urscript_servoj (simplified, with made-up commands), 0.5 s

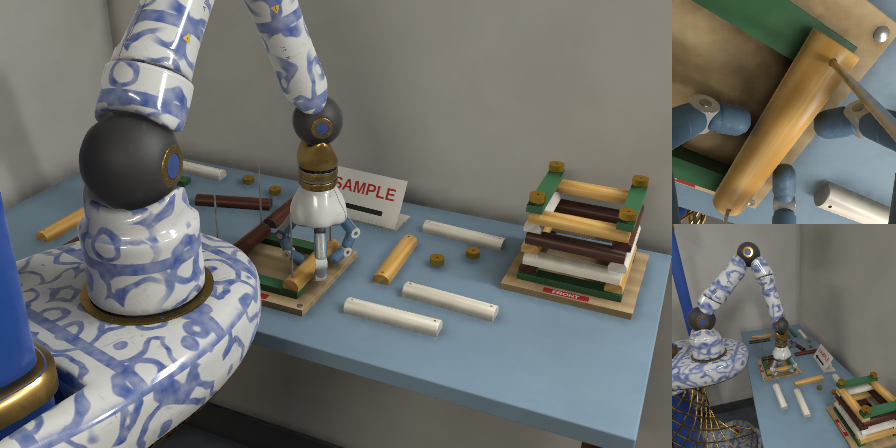R joints -21 37 -22 131 45 20 37, 398 7 823, 0 1 -100, 21 -98 -1, 47, tips 0 -34 133, 26 16 132, -27 16 132. Torso joints 563. Base. Camera -441 -683 1463, 70 55 -46, 61 -79 0
servoj([-0.3654, 0.6483, -0.3920, 2.2838, 0.7916, 0.3428, 0.6421])
rq_move(170)
set_thumb([0.000, -0.034, 0.133])
set_index([0.026, 0.016, 0.132])
set_middle([-0.027, 0.016, 0.132])
set_torso([0.563])
set_base([0.000, 0.000, 0.0000])

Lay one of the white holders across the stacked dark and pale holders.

servoj([-0.4618, 0.5685, -0.5037, 2.2952, 0.7030, 0.4281, 0.7270])
rq_move(181)
set_thumb([0.000, -0.031, 0.132])
set_index([0.025, 0.014, 0.132])
set_middle([-0.025, 0.014, 0.132])
